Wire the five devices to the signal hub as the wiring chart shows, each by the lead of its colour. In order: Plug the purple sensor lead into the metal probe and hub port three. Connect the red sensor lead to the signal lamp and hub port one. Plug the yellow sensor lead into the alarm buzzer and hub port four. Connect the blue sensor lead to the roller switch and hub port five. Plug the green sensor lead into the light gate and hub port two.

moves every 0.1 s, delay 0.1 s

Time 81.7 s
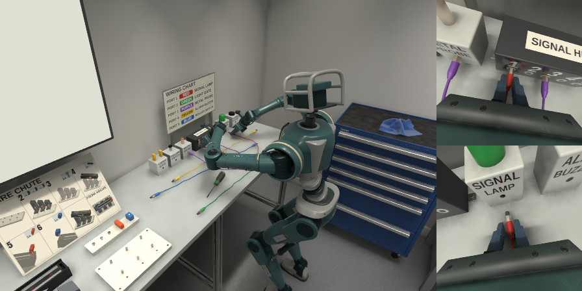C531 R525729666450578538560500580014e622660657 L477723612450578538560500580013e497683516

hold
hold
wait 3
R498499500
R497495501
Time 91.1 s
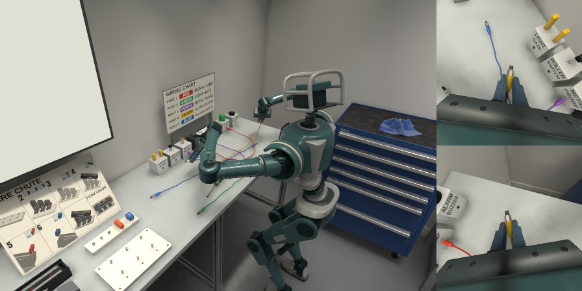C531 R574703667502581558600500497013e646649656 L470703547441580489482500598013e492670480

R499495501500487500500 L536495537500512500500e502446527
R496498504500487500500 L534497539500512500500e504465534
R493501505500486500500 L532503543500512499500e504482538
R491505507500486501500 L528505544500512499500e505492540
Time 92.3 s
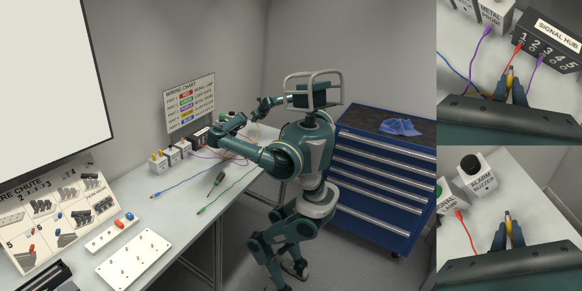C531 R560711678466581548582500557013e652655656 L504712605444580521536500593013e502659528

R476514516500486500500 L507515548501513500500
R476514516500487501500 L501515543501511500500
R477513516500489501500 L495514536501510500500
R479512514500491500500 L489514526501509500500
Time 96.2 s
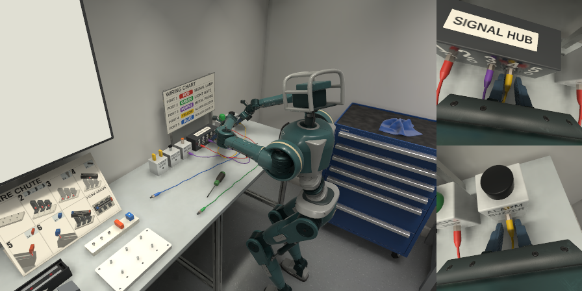C531 R537722694452580536560500580027e634658658 L495724636451579538561500579027e511669541

R502497499 L501497499
R505490497 L505490496
R509482492500501500500 L507482490500499500500
R512476486500503500500 L505476481500498500500e490481487
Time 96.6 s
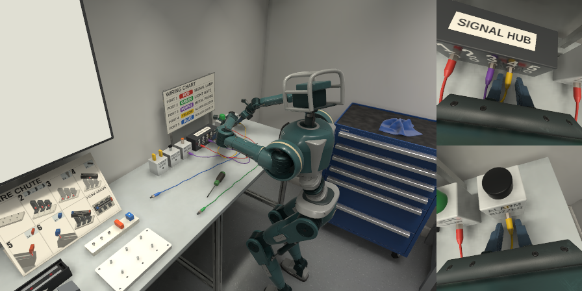C531 R540716692452580536561500579027e637657658 L497718633451579537560500580027e509666540

R512478480499507500500e513488497 L498478471500495499500
R510486477499511500500 L487485462499492499500
R507493475500514499500 L478492456499490500500
R505497474499515499500 L474496453500489500500
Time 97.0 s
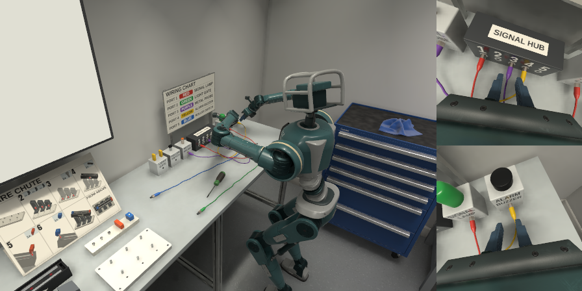C531 R544711681460580544574501567027e640653657 L491712616447579531550500587027e502660528

R505499473499516499500 L472499451500488499500
R505499473499516499500 L471499451499488499500
R505499473500516500500 L472499451499488500500
R506500473500516500500 L472500451499488500500e490496464
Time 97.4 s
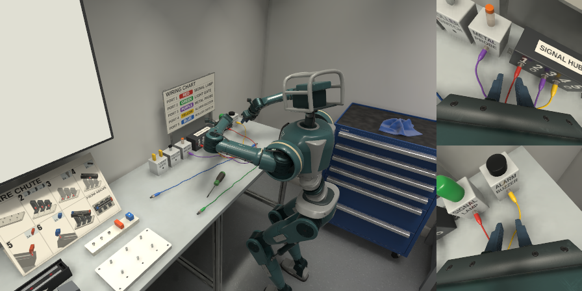C531 R546710669471581552588501547027e635650656 L478711594443579521533499594027e495659511

R506501473499516499500 L472500451500488500500e492495462
R505501473499516499500 L473501451500488500500
R505501472499516500500 L473501452499488500500
R506502472499517500500e475491493 L473501452499488499500
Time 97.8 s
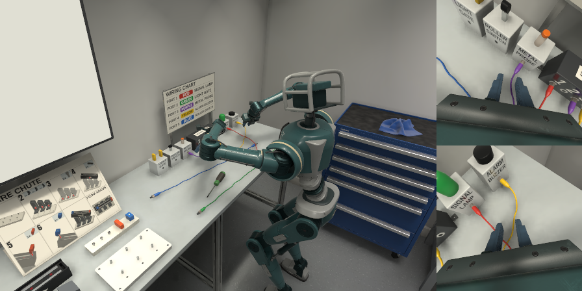C531 R549710656485582556597502524027e625647655 L466712572440579510515500599027e492659494

R506502472499517499500 L473501452500488499500
R505502472499516499500 L473502451500488500500
R505503472499516500500 L474503452500488500500
R506503472500516500500 L474503452500489500500e505501468
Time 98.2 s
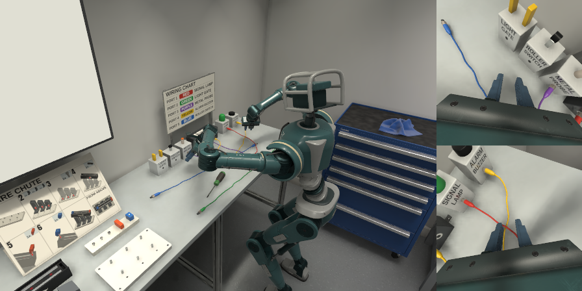C531 R551711644499582557600501499027e614644651 L454713551440580499497499600027e492661478

R506504472500516499500 L473503451499489500500
R505504472499516499500 L474503452499488500500
R505504472499516500500 L474504452500488500500
R506504471499516500500 L474504452500489500500
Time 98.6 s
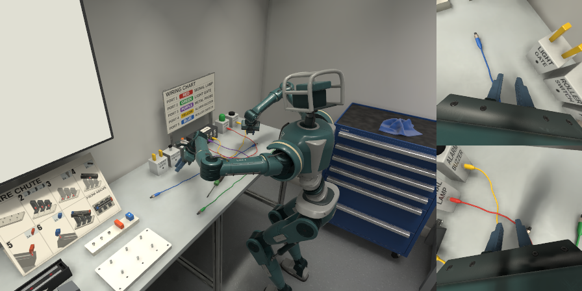C531 R553713633512582555597501478027e603645647 L444714532441580489482500598027e495662464

R506505472499516499500e478498487 L475504453500489499500
R505505473499515499500e479492484 L476505455500489499500
R504504477500512500500e484490485 L480504463500491500500
R503503484500509500500e489492488 L486503474500493500500
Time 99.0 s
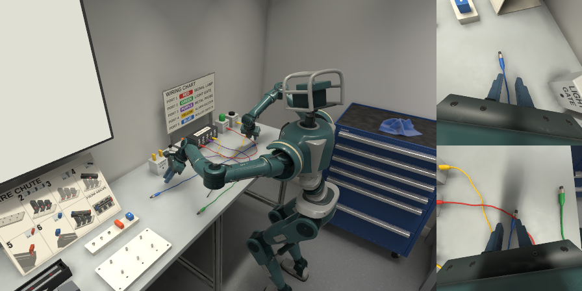C531 R556715621524583551590500457027e594642640 L433716512444580480467500594027e499664456

R502502492499505500500e494495493 L492501486
R501501497499502500500 L497500495
hold
hold
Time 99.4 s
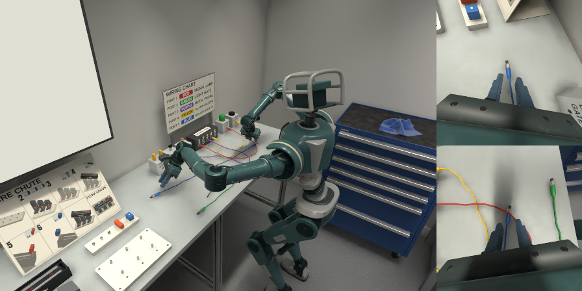C531 R556716618526583549588500452027e593641638 L431716509445580479464500593027e499664455

hold
L496508499
L491517497
L487523495
L485524495500501501500
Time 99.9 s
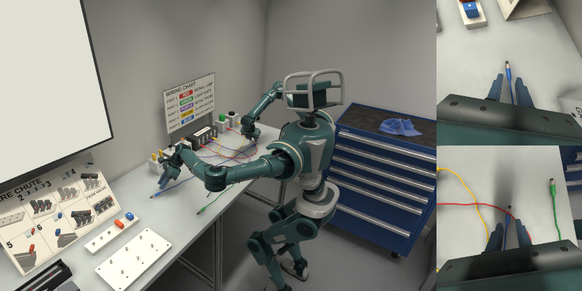C531 R556716618526583549588500453027e593641639 L428722507445581479464500593027e499666456

L487521496
L491516497
L495510498
L499507499
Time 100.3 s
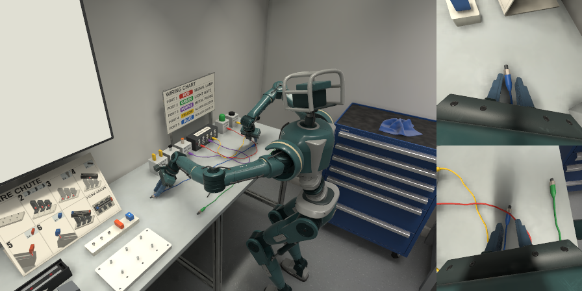C531 R556716618526583549588500453027e593641639 L424730506444580479465500594027e498669458

L500504500
hold
hold
L500502500500500499473
hold
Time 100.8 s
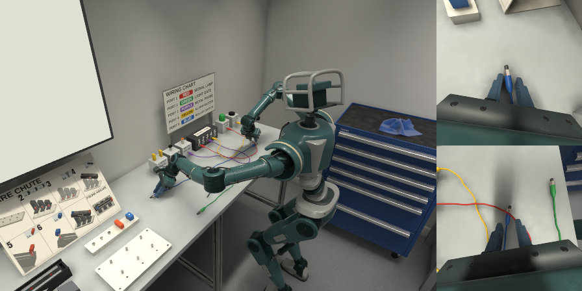C531 R556715618526583549588500453027e593641639 L424730505444580478464500593022e498669458

hold
hold
hold
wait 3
R497500498 L496498498
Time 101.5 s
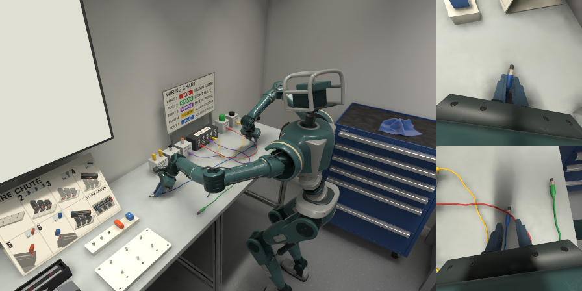C531 R556715618526583549588500453027e593641639 L424730506444580479464500593013e498669458

R493500495 L493495495
R489500491 L488494490
R487500488 L485495487e501496499
R485501486e485496484 L483497485
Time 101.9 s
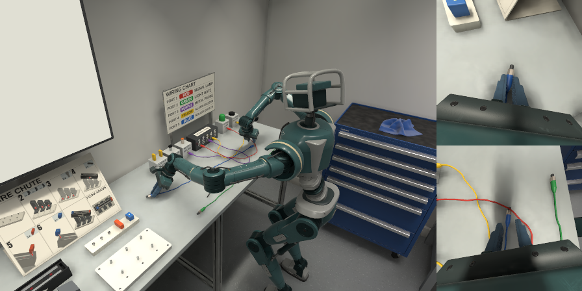C531 R552715615527583549588500453027e588641635 L419728502444580479465500593013e498668457

R483501486e485492480 L483498485
R485499488e487495483 L486500487
R489499491 L489499490500500501500
R494500495 L494499495
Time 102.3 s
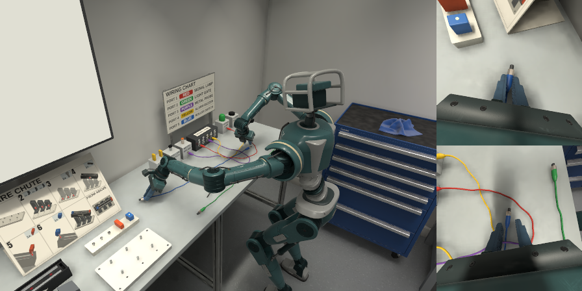C531 R545715609527583549588500453027e583639628 L412728496444580479465500594013e498668457

hold
hold
hold
R501508504
R502517507500499500500
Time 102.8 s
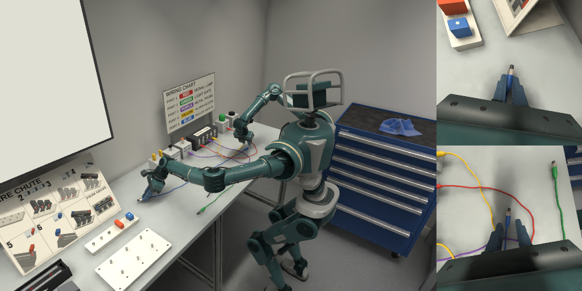C531 R545716609526583549588500453027e582640628 L412728496444580479465500594013e498668457

R503522510500498500500
R503524512500498500500
R502520510
R501515506
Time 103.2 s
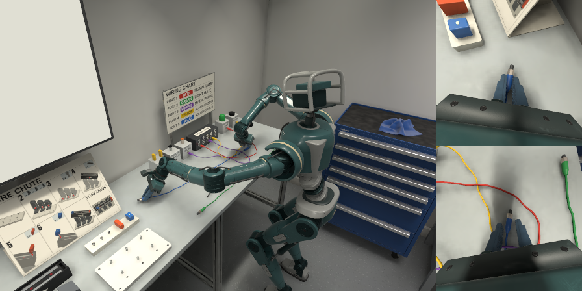C531 R546726614526583549589500455027e582645631 L412728496444580479465500594013e498668457

R501510503
R501507501
hold
R500503500
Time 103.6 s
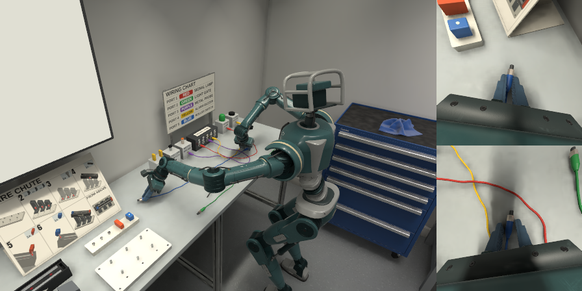C531 R547729615525583550589500455027e582647631 L412728496444580479465500594013e498668457

R500503500500500500473
hold
hold
hold
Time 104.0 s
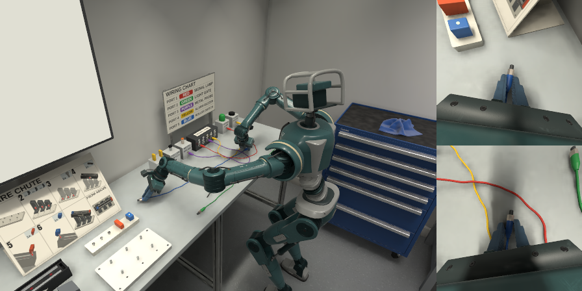C531 R546729615525583550589500455014e581647631 L412728496444580479465500594013e498668457

hold
hold
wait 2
R501496501499499500500 L500496500500501500500
R500488501499498500500 L501490501500502500500
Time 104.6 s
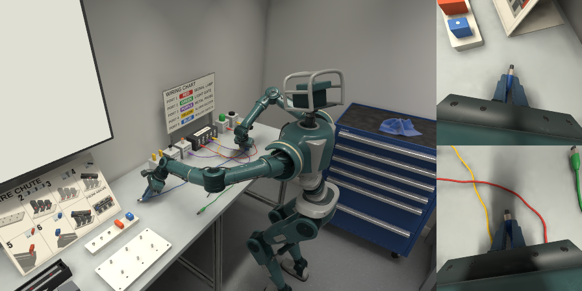C531 R546729615525583550589500455013e582646631 L412727496444580479465500594013e498668457

R499474502500494500500 L505478504500504500500
R498463502500490500500 L508468507500507500500
R496457502500486500500 L511461510500510500500
R494457503501483499500 L514459514500513500500
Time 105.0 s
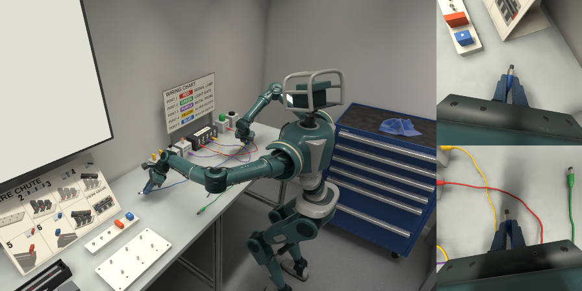C531 R545714616517583552595500469013e588638632 L415714499442580485475500597013e500665453

R492461505501481499500 L517461518500514500500e506488491
R489465506500481500500 L521465523500513500500
R486472508500481500500 L525471529500513500500
R483479510500482500500 L526479533500514500500
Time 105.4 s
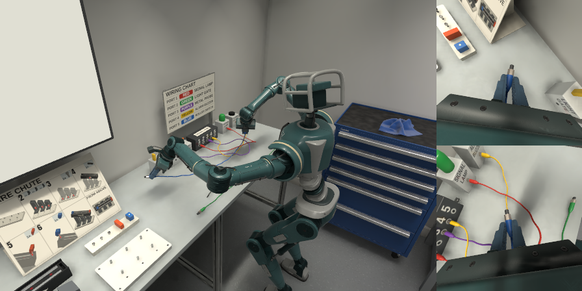C531 R541698618502583556600500497013e595630634 L424699509440580497495500600013e503661450

R481487512500482501500e511495505 L527487537500514500500
R479494513500481501500 L527494540500513500500
R477501514500481500500 L526501542500513500500
R476506515500481500500 L525507543500514499500
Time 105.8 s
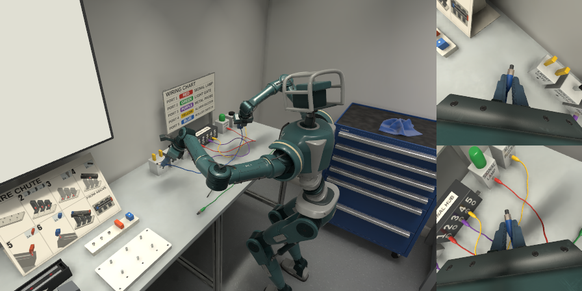C531 R532695624486583554597500526013e599630636 L436695526440580509516500599013e501660453

R475510515500481501500 L523511543500514499500
R475513515500481501500 L522514543500513500500e492497518
R474514516500482500500 L520515543501513500500e492497519
R473515516500482500500 L519516542501513500500e492500520
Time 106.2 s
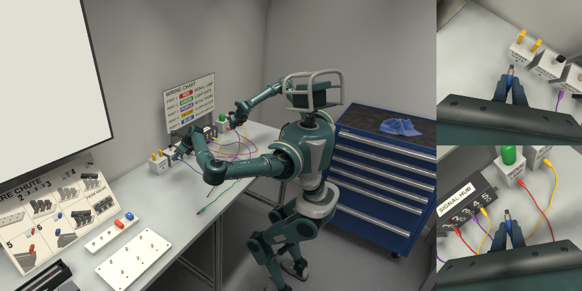C531 R519701632470583547584500555013e599636641 L447702548445580523538500592013e497659460

R473517516500482501500 L517519541500513500500
R475519515499483501500 L514520538500513500500
R480522512499485501500 L508523530500511500500
R484526509500488501500 L502526521501508500500
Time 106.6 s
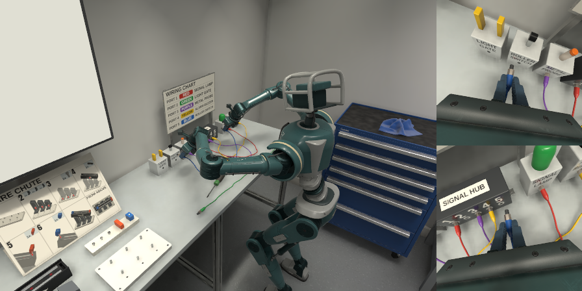C531 R509709638460583538569500572013e599644644 L453711562449580531553500585013e494661470

R489528506500491500500e495515503 L498528512501506500500
R492528504500493500500e496513502 L495528507500505501500
R495522502500495500500e496511501 L495522504500503501500
R498514501500497500500 L497514502500502500500
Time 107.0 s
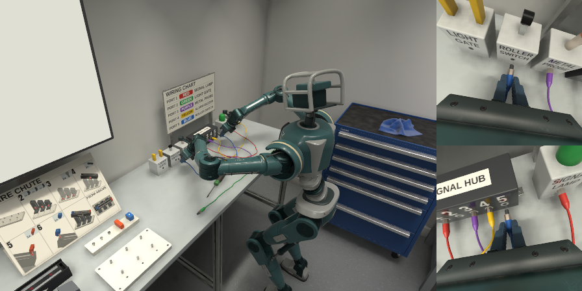C531 R505721640456583534560500580013e597650645 L451723566452580536560500580013e493666473

R499505501 L499505500
hold
L500500500
R500500499
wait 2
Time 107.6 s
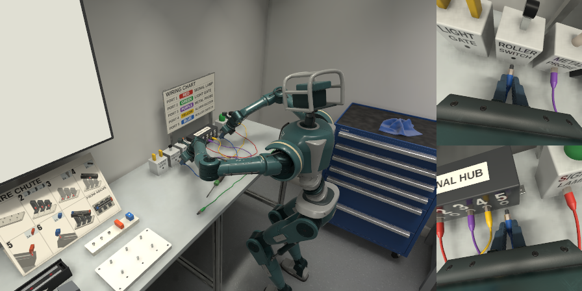C531 R505722640455583534560500580013e597651645 L451724566452580536560500580013e493666473

R497500502 L498500502
R493501503 L495500504501500500500
R492501504500499501500 L493500506501501501500
R492500505 L492500506
